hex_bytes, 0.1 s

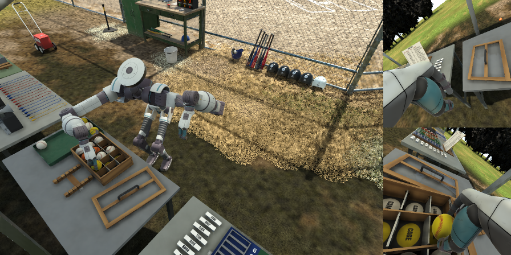R -703 1252 1018, 0 100 0, 40 0 -92, 43, tips 21 15 153, 21 101 155, 9 56 79. L -61 1015 1059, 1 100 0, 23 0 97, 15, tips 21 -40 154, 34 -75 155, 9 -75 155. Base. Camera 1355, -1 67 74, 100 1 0

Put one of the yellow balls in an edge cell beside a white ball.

8007FC815800800800C39800800800800800800800800800800800800800800800E0A800800800800800800800800800800800800
